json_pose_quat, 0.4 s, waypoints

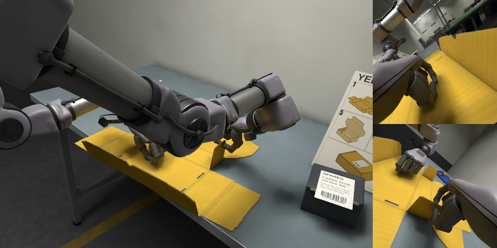R 603 -84 854, 1 26 -97, 3 97 26, 0, tips 16 38 106, 21 51 107, 5 44 65, -12 41 58, -27 39 53. L 446 36 803, 0 -34 -94, -9 94 -34, 0, tips 14 -44 106, 21 -52 110, 5 -44 68, -12 -41 60, -27 -38 55. Base. Camera 0 -531 1317, 63 62 -47, 72 -70 4
{"right": {"position": [0.603, -0.084, 0.854], "rotation": [0.003, 0.013, 0.991, 0.131], "gripper": 0.000, "thumb": [0.016, 0.038, 0.106], "index": [0.021, 0.051, 0.107], "middle": [0.005, 0.044, 0.065], "ring": [-0.012, 0.041, 0.058], "little": [-0.027, 0.039, 0.053]}, "left": {"position": [0.446, 0.036, 0.803], "rotation": [0.006, 0.045, -0.984, 0.171], "gripper": 0.000, "thumb": [0.014, -0.044, 0.106], "index": [0.021, -0.052, 0.110], "middle": [0.005, -0.044, 0.068], "ring": [-0.012, -0.041, 0.060], "little": [-0.027, -0.038, 0.055]}, "base": [0.000, 0.000, 0.000]}

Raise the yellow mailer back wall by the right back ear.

{"right": {"position": [0.600, -0.085, 0.853], "thumb": [0.017, 0.046, 0.102], "index": [0.020, 0.044, 0.103], "middle": [0.005, 0.045, 0.063], "ring": [-0.012, 0.042, 0.056], "little": [-0.027, 0.040, 0.051]}, "left": {"position": [0.443, 0.035, 0.802], "rotation": [0.010, 0.045, -0.984, 0.174], "thumb": [0.016, -0.042, 0.108], "index": [0.021, -0.048, 0.108], "middle": [0.005, -0.044, 0.069], "ring": [-0.011, -0.041, 0.061], "little": [-0.027, -0.039, 0.055]}}
